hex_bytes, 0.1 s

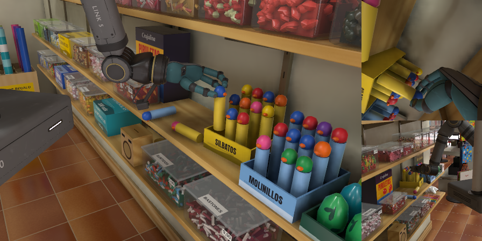R 82 208 630, 74 25 -62, 66 -16 73, 18, tips 13 22 105, 18 51 105, 3 53 105. Camera 1025, 1 40 91, 100 -2 0

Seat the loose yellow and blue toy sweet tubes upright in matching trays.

83E7F4816800800800F5D7FB810805800800800800800800
